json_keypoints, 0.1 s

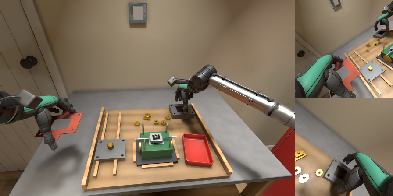R 669 -215 80, 0 1 -100, 100 1 0, 81, tips 15 -2 125, 24 94 126, 6 95 126, -10 40 66, -22 39 60. L 466 201 178, 9 -21 -98, -99 12 -11, 96, tips 16 14 122, 21 -100 126, 4 -115 123, -12 -113 119, -28 -100 105. Base. Camera 152 -8 485, 82 -8 -57, -9 -100 1
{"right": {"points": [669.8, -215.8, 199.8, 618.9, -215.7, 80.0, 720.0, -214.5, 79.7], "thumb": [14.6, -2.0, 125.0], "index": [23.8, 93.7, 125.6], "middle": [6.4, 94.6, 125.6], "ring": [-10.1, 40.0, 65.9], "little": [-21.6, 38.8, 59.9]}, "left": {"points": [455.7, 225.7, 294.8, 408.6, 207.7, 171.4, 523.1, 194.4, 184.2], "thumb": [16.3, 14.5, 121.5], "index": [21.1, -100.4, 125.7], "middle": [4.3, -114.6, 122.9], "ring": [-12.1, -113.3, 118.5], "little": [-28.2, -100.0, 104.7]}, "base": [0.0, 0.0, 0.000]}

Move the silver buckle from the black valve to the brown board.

{"right": {"points": [638.9, -192.4, 226.5, 597.1, -192.1, 106.6, 680.1, -191.2, 106.4], "thumb": [14.6, 7.5, 124.9], "index": [23.8, 82.6, 125.6], "middle": [6.4, 83.1, 125.6], "ring": [-10.1, 40.1, 66.0], "little": [-21.3, 38.7, 60.0]}, "left": {"points": [455.3, 225.6, 295.0, 410.7, 207.4, 171.9, 520.5, 194.6, 184.2], "thumb": [12.7, 6.3, 122.5], "index": [21.3, -96.0, 126.8], "middle": [5.6, -103.3, 125.2], "ring": [-11.8, -103.6, 121.5], "little": [-28.2, -100.1, 104.8]}, "base": [-0.1, 0.0, 0.000]}
